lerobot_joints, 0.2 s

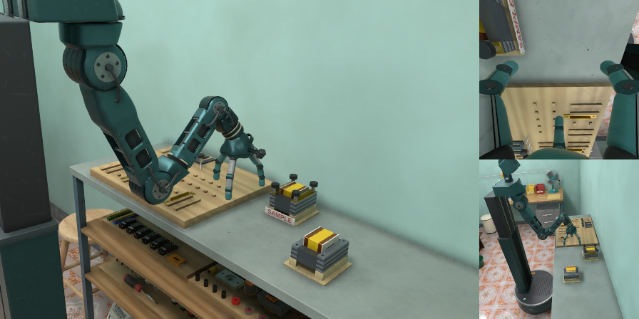R joints -4 17 121 -18 -100 -162, 480 -8 111, 0 -2 -100, -92 40 -1, 144, tips 0 -80 153, 69 40 152, -70 40 152. Torso joints 704. Base. Camera -315 -943 665, 61 71 -36, 77 -64 5
{"j1.pos": -4.1, "j2.pos": 16.8, "j3.pos": 120.5, "j4.pos": -18.3, "j5.pos": -100.0, "j6.pos": -162.1, "grip.pos": 97, "thumb_x.pos": 0.0, "thumb_y.pos": -80.1, "thumb_z.pos": 152.5, "index_x.pos": 69.4, "index_y.pos": 40.1, "index_z.pos": 152.4, "middle_x.pos": -69.7, "middle_y.pos": 40.3, "middle_z.pos": 152.3, "t1.pos": 704.2, "forward.pos": 0.0, "left.pos": 0.0, "turn_left.pos": 0.0}

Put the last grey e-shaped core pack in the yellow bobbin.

{"j1.pos": -12.6, "j2.pos": 18.8, "j3.pos": 117.2, "j4.pos": -19.1, "j5.pos": -99.3, "j6.pos": -159.8, "grip.pos": 97, "thumb_x.pos": 0.0, "thumb_y.pos": -80.6, "thumb_z.pos": 152.5, "index_x.pos": 69.4, "index_y.pos": 40.0, "index_z.pos": 152.4, "middle_x.pos": -69.9, "middle_y.pos": 39.8, "middle_z.pos": 152.4, "t1.pos": 704.2, "forward.pos": 0.0, "left.pos": 0.0, "turn_left.pos": 0.0}
